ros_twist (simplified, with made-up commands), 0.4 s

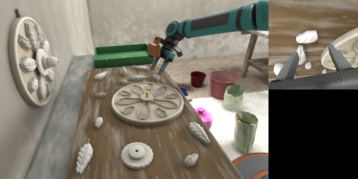R 612 -431 66, 45 25 -85, -48 88 0, 66. Camera 700 495 488, 3 -86 -50, -100 -2 -4

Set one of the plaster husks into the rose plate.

twist: {linear: {x: 0.001, y: -0.003, z: -0.001}, angular: {x: -0.01, y: -0.01, z: -0.02}}
gripper: {position: 0.065}
